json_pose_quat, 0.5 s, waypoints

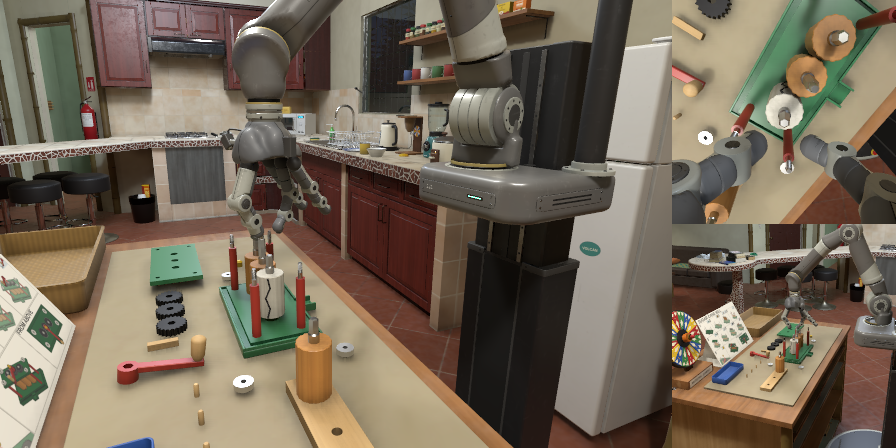R 519 -42 216, 1 0 -100, -91 -41 0, 27, tips 0 -26 176, 30 122 159, 0 24 178, -30 122 159. Base. Camera 754 646 412, -46 -85 -26, -88 47 0
{"arm": {"position": [0.519, -0.042, 0.216], "rotation": [0.002, -0.839, 0.545, -0.002], "gripper": 0.027, "thumb": [0.000, -0.026, 0.176], "index": [0.030, 0.122, 0.159], "middle": [0.000, 0.024, 0.178], "ring": [-0.030, 0.122, 0.159]}, "base": [0.000, 0.000, 0.000]}

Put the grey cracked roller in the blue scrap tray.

{"arm": {"position": [0.517, -0.043, 0.162], "rotation": [0.001, -0.841, 0.540, -0.002], "gripper": 0.021, "thumb": [0.000, -0.022, 0.175], "index": [0.030, 0.123, 0.158], "middle": [0.000, 0.017, 0.176], "ring": [-0.030, 0.123, 0.158]}}
